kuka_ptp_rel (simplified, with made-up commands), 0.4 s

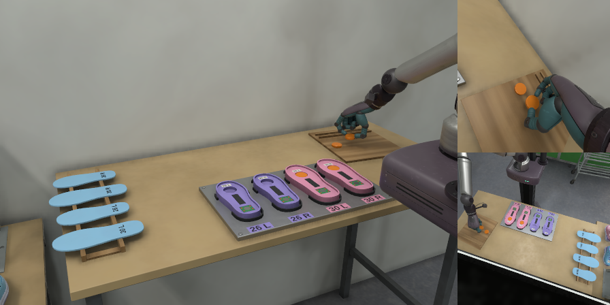R joints 57 70 51 89 -46 19 -25, 610 -139 36, 0 0 -100, 90 43 0, 17, tips 17 24 106, 17 68 108, 7 44 69, -10 40 61, -21 40 55. Torso joints 750. Base. Camera -457 739 555, 85 -35 -40, -38 -92 -1

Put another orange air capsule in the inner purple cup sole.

PTP_REL {A1 -13.02, A2 -11.72, A3 -11.76, A4 12.64, A5 2.31, A6 -13.92, A7 12.55}
GRIP(1.7)
SET_index({index_x 1.1, index_y -1.1, index_z 0.2})
SET_middle({middle_x 0.0, middle_y 0.1, middle_z -2.9})
SET_ring({ring_x 0.1, ring_y 0.7, ring_z -2.6})
SET_little({little_x -0.6, little_y 1.1, little_z -2.9})
